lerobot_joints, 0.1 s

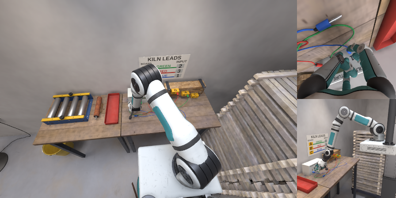R joints -29 59 105 27 -18 -13, 607 260 64, 53 13 -84, 81 20 55, 37, tips 0 28 100, 17 -6 147, 15 21 147, -15 21 147, -17 -6 147. Torso joints 857. Base. Camera 16 182 974, 59 -6 -81, -10 -100 0
{"j1.pos": -28.8, "j2.pos": 58.7, "j3.pos": 105.4, "j4.pos": 27.4, "j5.pos": -18.3, "j6.pos": -13.4, "grip.pos": 24, "thumb_x.pos": 0.0, "thumb_y.pos": 28.1, "thumb_z.pos": 100.0, "index_x.pos": 17.2, "index_y.pos": -5.7, "index_z.pos": 147.0, "middle_x.pos": 15.3, "middle_y.pos": 21.0, "middle_z.pos": 146.9, "ring_x.pos": -15.5, "ring_y.pos": 21.0, "ring_z.pos": 146.6, "little_x.pos": -17.4, "little_y.pos": -5.8, "little_z.pos": 146.8, "t1.pos": 857.2, "forward.pos": 0.0, "left.pos": 0.0, "turn_left.pos": 0.0}

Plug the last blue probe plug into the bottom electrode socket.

{"j1.pos": -26.6, "j2.pos": 57.3, "j3.pos": 107.0, "j4.pos": 9.3, "j5.pos": -15.9, "j6.pos": -5.8, "grip.pos": 23, "thumb_x.pos": 0.0, "thumb_y.pos": 27.5, "thumb_z.pos": 99.1, "index_x.pos": 17.2, "index_y.pos": -6.3, "index_z.pos": 147.0, "middle_x.pos": 15.3, "middle_y.pos": 21.1, "middle_z.pos": 146.9, "ring_x.pos": -15.5, "ring_y.pos": 21.2, "ring_z.pos": 146.6, "little_x.pos": -17.3, "little_y.pos": -5.8, "little_z.pos": 146.8, "t1.pos": 857.2, "forward.pos": 0.2, "left.pos": 0.0, "turn_left.pos": 0.0}
